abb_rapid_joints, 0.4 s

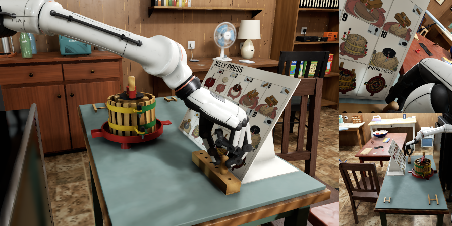R joints 35 51 57 -11 37 -7, 770 -472 85, 4 -3 -100, 81 -59 5, 9, tips 21 52 176, 34 83 178, 8 81 177, -14 57 87, -30 57 78. Torso joints 400. Base. Camera 354 -974 414, 44 84 -31, 89 -46 0
MoveAbsJ [34.8,51.4,56.7,-11.1,36.9,-7.0], vmax, fine, tool0;
g_MoveTo 8.8;
Set_thumb [21.0,51.9,176.4];
Set_index [34.3,82.7,178.5];
Set_middle [8.2,81.4,177.3];
Set_ring [-13.7,57.1,87.1];
Set_little [-29.6,56.8,78.1];
Set_torso [400.5];
Set_base [0.0,0.0,0.0];

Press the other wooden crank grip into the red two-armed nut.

MoveAbsJ [34.8,51.3,56.5,-11.2,37.3,-7.1], vmax, fine, tool0;
g_MoveTo 0.0;
Set_thumb [24.0,75.7,167.9];
Set_index [31.1,68.4,173.2];
Set_middle [8.0,71.9,173.1];
Set_ring [-14.1,58.4,81.4];
Set_little [-29.8,58.2,73.7];
Set_base [-0.1,0.0,0.0];
